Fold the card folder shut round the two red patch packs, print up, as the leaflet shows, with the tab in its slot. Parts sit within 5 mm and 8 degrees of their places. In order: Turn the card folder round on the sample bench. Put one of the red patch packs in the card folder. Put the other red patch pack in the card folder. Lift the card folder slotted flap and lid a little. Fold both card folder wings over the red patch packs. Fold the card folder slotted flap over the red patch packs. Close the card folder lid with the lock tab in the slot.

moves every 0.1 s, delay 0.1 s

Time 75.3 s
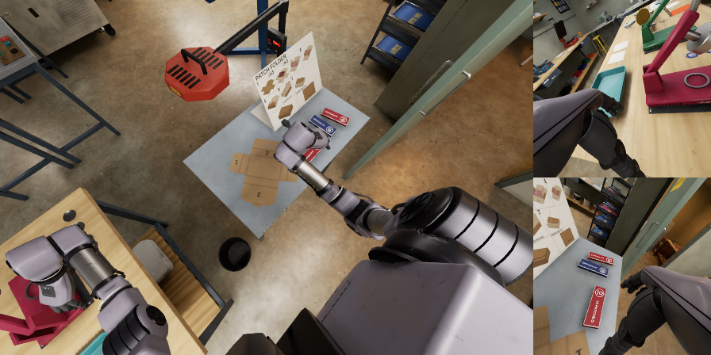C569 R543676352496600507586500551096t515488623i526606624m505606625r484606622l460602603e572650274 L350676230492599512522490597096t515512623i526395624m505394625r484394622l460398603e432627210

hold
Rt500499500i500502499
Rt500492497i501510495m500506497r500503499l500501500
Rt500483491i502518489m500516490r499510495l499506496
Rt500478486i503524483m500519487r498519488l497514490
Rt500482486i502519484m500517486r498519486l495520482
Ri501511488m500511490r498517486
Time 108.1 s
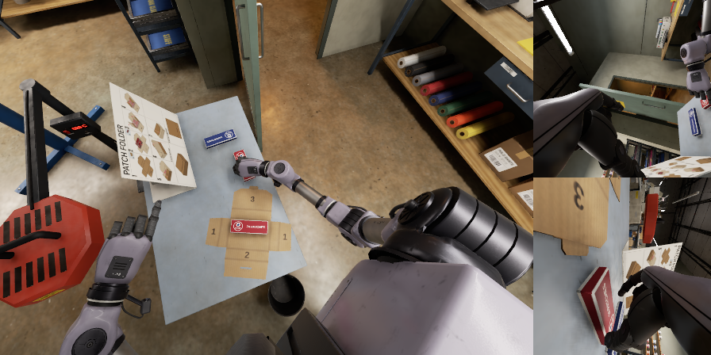C568 R472701346463559572408490461040t515508625i524583626m505544574r489540566l473537559e566651270 L424621270468551580439554442072t515512623i526395625m505457574r489460566l473463559e457647160

R500509500t500502500i499495500
R500505500t500502500i499495500
Rt500502500i499495500
R500501500t500503500i499494500
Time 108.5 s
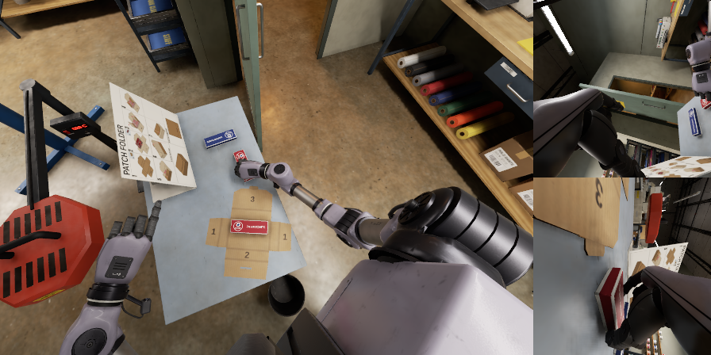C568 R472704346463559572408490461034t515511625i523576626m505544574r489540566l473537559e564651269 L424621270469551580439554442072t515512623i526395625m505457574r489460566l473463559e457647160

Rt500499500i499494500
Rt501503500i500496499
Rt501509499i500492498m500500498r500500498l500500498
R500499499t501516498i499488497m500500497r500500497
R499490493501498501500t501516498m500500497l500500497
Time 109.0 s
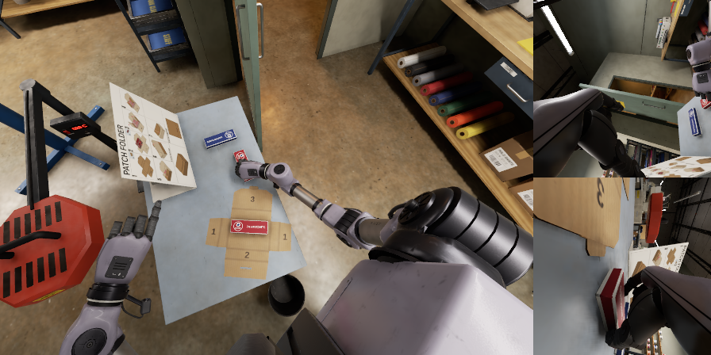C568 R472704346463559572408490461032t515511624i523573625m505544573r489540565l473537558e564651269 L424621270469551580439554442072t515512623i526395625m505457574r489460566l473463559e457647160

R497481484501494502500t501516498i499485497m500500497r500500497
R495479470501489501500m500500497r500500497l500500498
R495482458500485501500m500500497l500500498
R495486449500482500500m500500497r500500497l500500498
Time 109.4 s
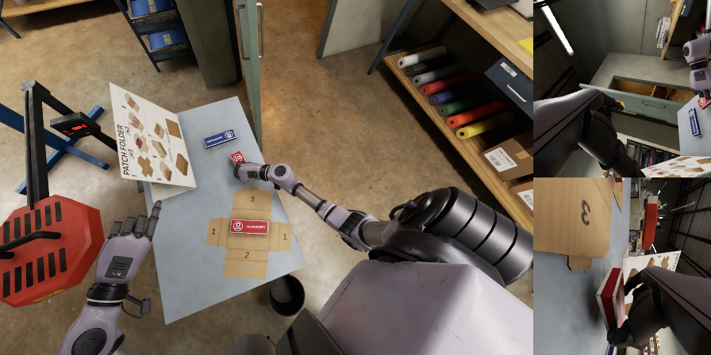C568 R470697334453557567414489449031t514513624i523573626m505544569r489540560l473537555e570651265 L424621270469551580439554442072t515512623i526395625m505457574r489460566l473463559e457647160

R497489445500480499500
R500492443500479499500t503515499m500500497r500501497l500501498
R503494444499479499500
R505494442499479499500m500500497l500501498
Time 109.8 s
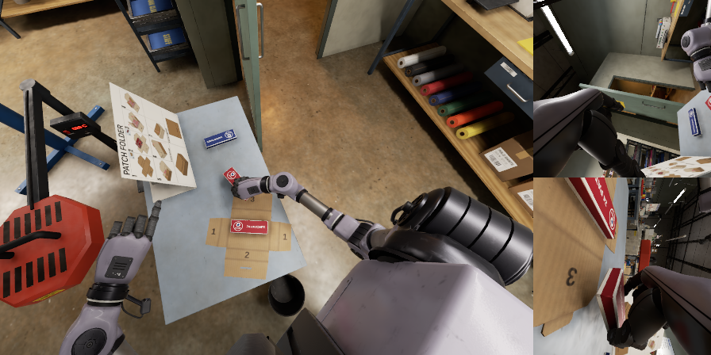C568 R469693314439558554429491430031t514513624i523573626m505544566r488541558l473538553e575651256 L424621270469551580439554442072t515512623i526395625m505457574r489460566l473463559e457647160

R507494443500479499500m500501498r500501499
R509495444500479499500
R512496444499479499500m500501499r500501499l500501499
R514496445499479499500
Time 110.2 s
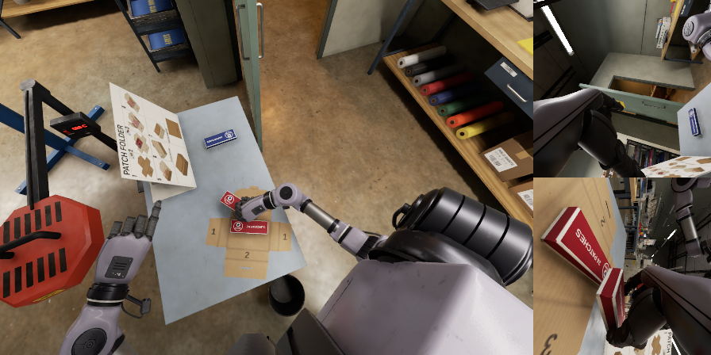C568 R473691287426559532455493411031t514512624i523573626m505545563r488542556l473539552e578649247 L424621270469551580439554442072t515512623i526395625m505457574r489460566l473463559e457647160

R516495445499479500500
R517496448498479501500
R517498452498480501500
R515503461498483501500
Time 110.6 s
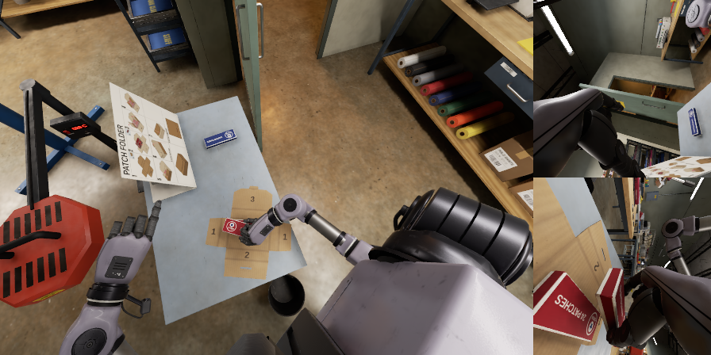C568 R480689264420559510482492402032t514512625i523573626m505545563r488542556l472540551e581647237 L424621270469551580439554442072t515512623i526395625m505457574r489460566l473463559e457647160

R511507471498488501500
R506506483499493501500
hold
R500500499500499500500
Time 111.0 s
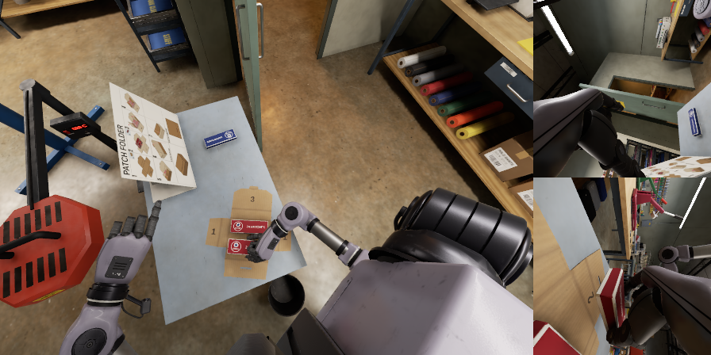C568 R483691256419558500493490401032t514512625i523573626m505545563r488542556l472540551e581646234 L424621270469551580439554442072t515512623i526395625m505457574r489460566l473463559e457647160

hold
R500500500
hold
hold
R496513500
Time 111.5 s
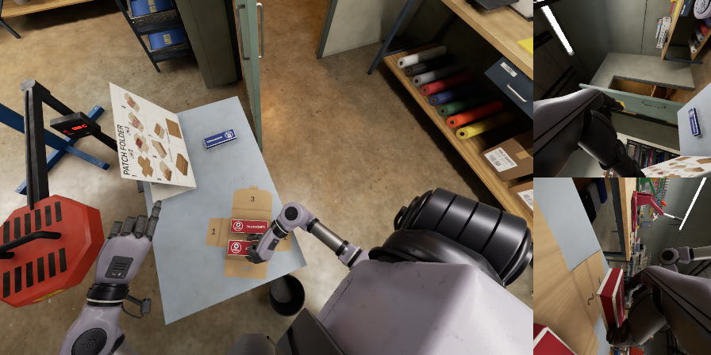C568 R483691256419559500493490401032t514512625i523573626m505545563r488542556l472540551e581646234 L424621270469551580439554442072t515512623i526395625m505457574r489460566l473463559e457647160

R492526500500501500500
R492529500
R497523500
R500515500
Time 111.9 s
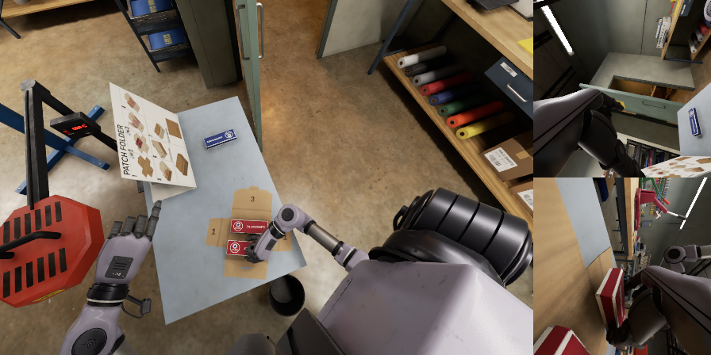C568 R480701256419558500493490401032t514512625i523573626m505545563r488542556l472540551e577648236 L424621270468551580439554442072t515512623i526395625m505457574r489460566l473463559e457647160

R501508500
hold
hold
R500500500
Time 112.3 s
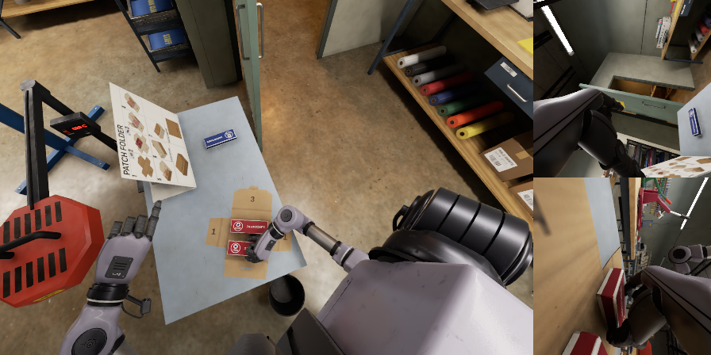C568 R481704256419559500493490401032t514512625i523573626m505545563r488542556l472540551e577648236 L424621270469551580439554442072t515512623i526395625m505457574r489460566l473463559e457647160

hold
Rt502512499i499489498l500501500 L500502500t500498501i500502501
R500501500t501504500i500496500 L503510499497502503500t500495501i499505501
Rt500499500i500501500l500499500 L507520497495504506500t500492501i499508501
Rl500499500 L510530495493505508500t500490501i499510500
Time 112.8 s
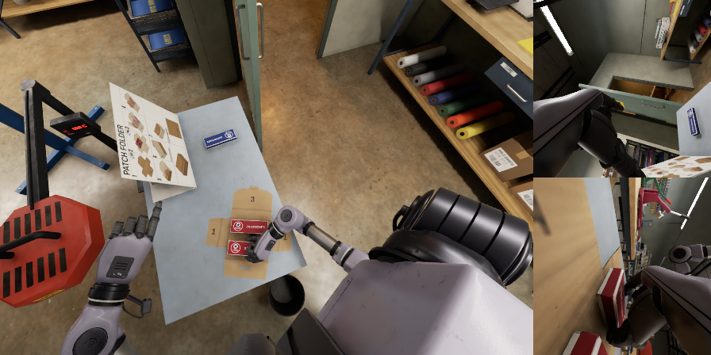C568 R481704256419559500492490401033t514512625i523574626m505545563r488542556l472540551e576648236 L425623270469552579437551442067t515510624i525399626m505457574r489460566l473463559e458647160

R500498500t500499500 L512538494492506509500t500488501i499510500
R500489500t500499500i500501500 L514542493492507509500i500504500
R500479500t500497500i500503500 L517544492492508508500i500504500
R500473502498500499500t500496500i500507500m500499503r500499503l500499502 L519543490492509508500t500503499i500501500
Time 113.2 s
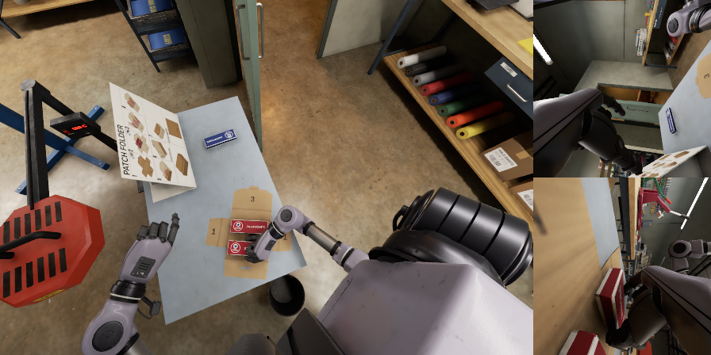C568 R481701256419559500492490401035t514510625i523576626m505545563r488542556l472539551e577647235 L430639267469556577426536443048t515496626i525409626m505457574r489460566l473463559e467649157

R498472507496500498500t501498500m500498507r500499505l500499504 L520542489492510508500t500496501i499514500m500500499r500500499l500500499
R494476518491500493500t501501500m500498507r500499506l500499505 L521541489493511507500t500502499i500501500m500499500r500501500l500500501
R490482530485500489500t500503500m500499507r500499506l500499505 L524540488494512506500t500500499r500501500
R488491542481500485500t500503500m500500505r500499505l500499504 L525538487495512506500m500500501l500500501
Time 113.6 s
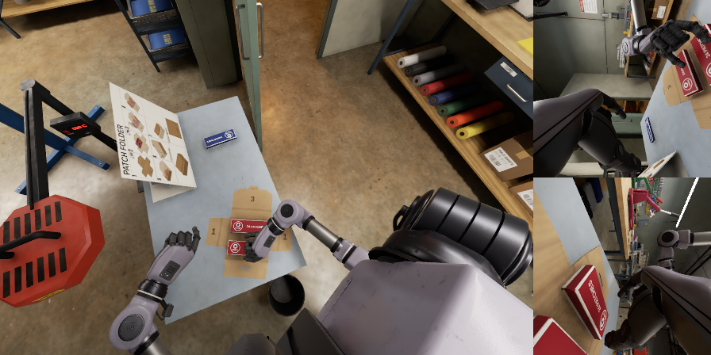C568 R479691260423564495491482402039t515508625i524582626m505543570r489541561l473538555e575650244 L439657263473560575415522452045t515496625i524415626m505456574r489460566l473463559e475649155

R488498549480501482500l500500503 L526537486496512505500t500499500
R488500553482502481500l500500502 L528536486496512504500t500499500r500499500
R488499555483503482500r500500501 L529534485497513504500
R490496556484505483500 L531533484498513504500
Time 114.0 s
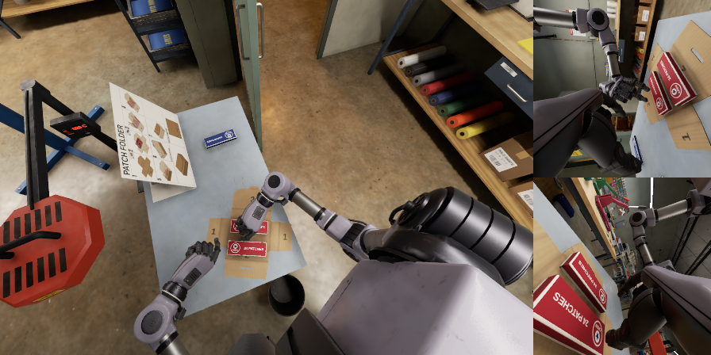C568 R475690283443578475480457412037t515510625i524582626m505543574r489540565l473538559e562651269 L453674256483563576406512469047t515496625i524411626m505457575r489460566l473463560e485649153

R491494555486506485500 L531531483498513503500
R493492554487506486500 L533530483499513502500
R492490555487507487500 L534529483500513501500
R494490553487507488500 L534527483501513500500
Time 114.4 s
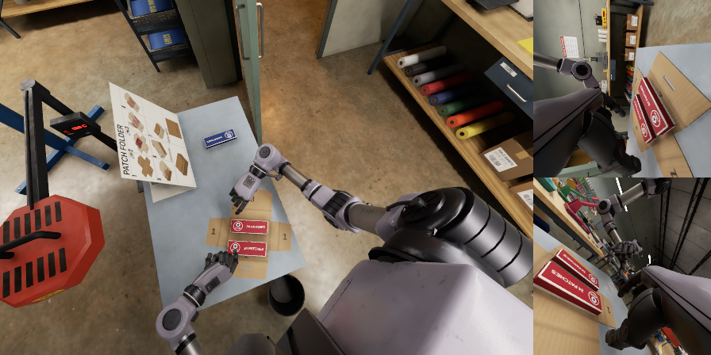C568 R471687306457582462463445425037t515510625i524582626m505543574r489540566l473537559e551645290 L467687249495563578401508486047t515496625i524411626m505457575r489460566l473463560e493648151

R496494546489507490500 L531524485501512500500
R497501535492507492500 L526522487501509500500
R499508522495505495500 L519518491501506499500
R500509509498503497500 L511511493500504499500
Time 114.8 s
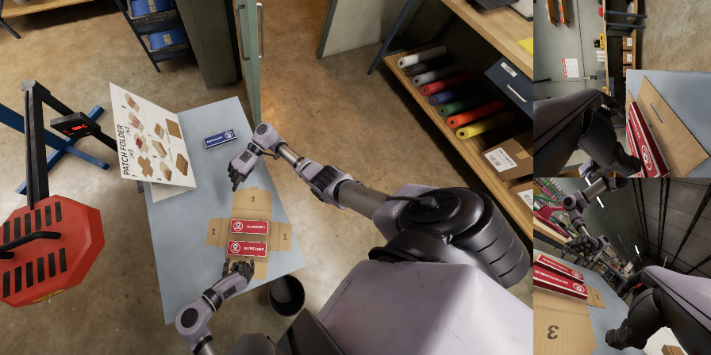C568 R471686320463581455451441436037t515510625i524582626m505543574r489540566l473537559e543637303 L477695245504561579400508499047t515496625i524411626m505457575r489460566l473463560e499647151

R500505503500501499500
hold
R500500500
hold
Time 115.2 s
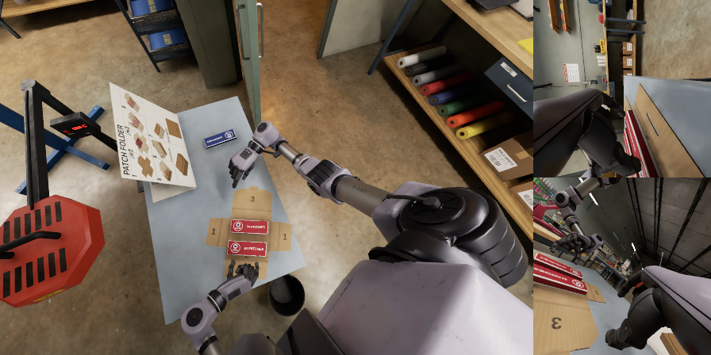C568 R471688321463581454449441437037t515510625i524582626m505543574r489540566l473537559e542637304 L479697243507561579400509501047t515496625i524411626m505457575r489460566l473463560e499647151

hold
L496512503
L494522507500500499500
L496520510
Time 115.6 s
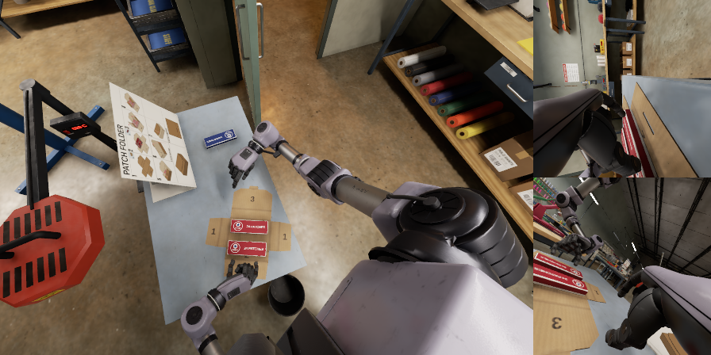C568 R471688321463581454449441437037t515510625i524582626m505543574r489540566l473537559e542637304 L478702245507561579401510501047t515496625i524411626m505457575r489460566l473463560e498648154

L499512511
L501505513
L501501515
L501500516
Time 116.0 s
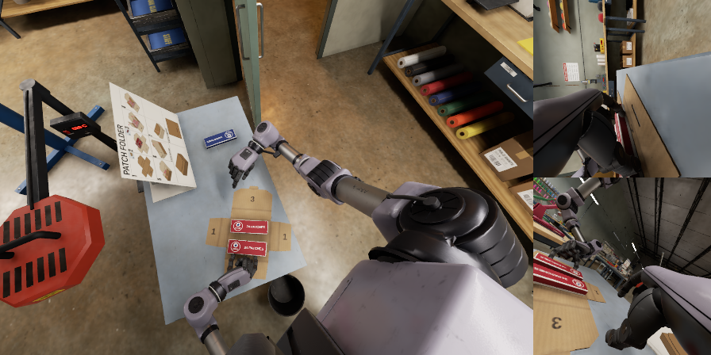C568 R471688321463581454449441437037t515510625i524582626m505543574r489540566l473537559e542637304 L478704251507561579401510501047t515496625i524411626m505457575r489460566l473463560e497649159

L501500515
L501500510
L500500506
L500500503
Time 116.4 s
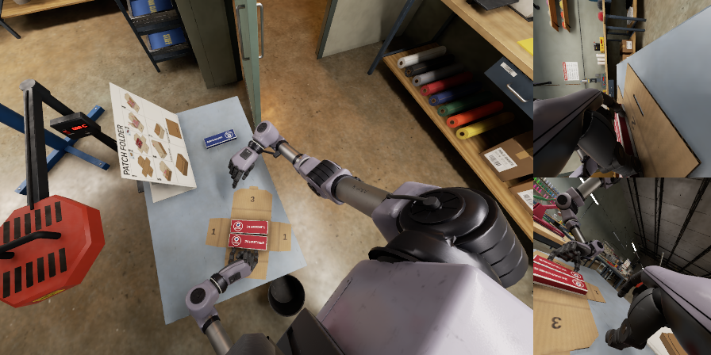C568 R471688321463581454449441437037t515510625i524582626m505543574r489540566l473537559e542637304 L478704255507561579401510501048t515496625i524411626m505457575r489460566l473463560e497650163

hold
hold
hold
R500498500 L499492491498498497500t500498500i500504500
R500495500 L497484482496495494500t500496500i500505500
